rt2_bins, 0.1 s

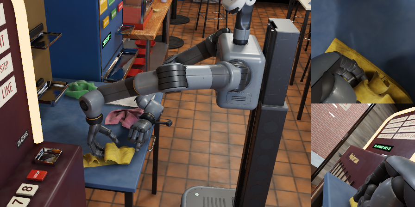R 441 256 803, 23 62 -75, 24 71 66, 0, tips 24 43 81, 23 47 124, 6 44 75, -13 40 67. L 546 276 820, -71 -6 -71, -70 -8 71, 51, tips 16 -13 124, 27 -80 125, 6 -81 125, -16 -80 121. Base. Camera 279 1497 1705, 6 -87 -48, -100 -9 3

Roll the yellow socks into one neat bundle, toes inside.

0 127 128 128 128 128 128 255 128 128 128 128 128 128 128 128 128 128 128 128 127 128 128 128 121 128 117 128 128 128 128 128 128 128 128 128 128 128 128 128 128 128
